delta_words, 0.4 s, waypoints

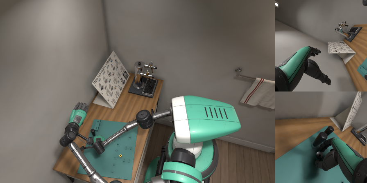R -268 1281 569, -9 100 -1, -18 0 98, 42, tips 15 18 124, 23 75 125, 6 75 125, -10 41 66, -21 39 59. L -308 923 594, -25 76 60, -39 49 -78, 96, tips 15 12 123, 21 -106 124, 4 -106 125, -13 -107 122, -28 -104 102. Base. Camera 2084, 1 76 65, 100 -2 0

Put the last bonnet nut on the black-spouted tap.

R down 1 tipaway 0 close 15t500507500i500491500m500491500r500500500l500500500 L right 0 tipaway 0 B500500500
